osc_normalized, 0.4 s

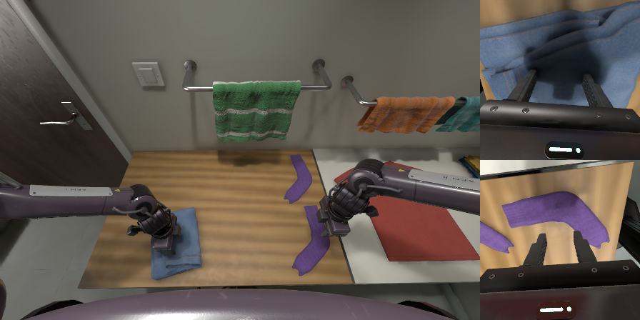R 358 -281 892, 0 0 -100, -100 0 0, 42. L 337 241 808, 0 -1 -100, 100 4 0, 73. Base. Head 0 52. Camera 129 -1 1553, 61 0 -79, 0 -100 0

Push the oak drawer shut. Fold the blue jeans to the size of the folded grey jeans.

[0.000, 0.000, 0.000, 0.000, 0.000, 0.000, 0.24, -0.010, 0.050, -0.004, 0.006, 0.000, -0.439, -0.33, 0.000, 0.000, 0.000, 0.000, 0.000]
